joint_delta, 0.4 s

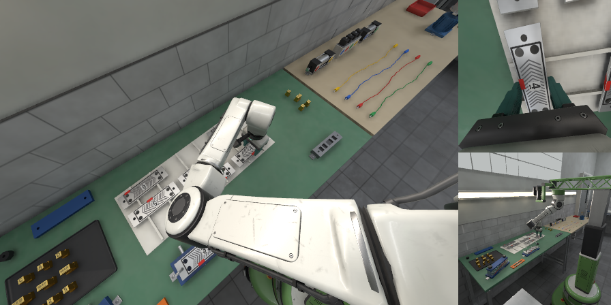R joints -52 53 108 105 -49 -85 23, 666 -98 883, 0 0 -100, 99 11 0, 53. Torso joints 592. Base. Head -37 66. Camera 490 159 1490, 33 -25 -91, -60 -80 0

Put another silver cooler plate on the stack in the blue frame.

R444559470585437449511491 B500500500
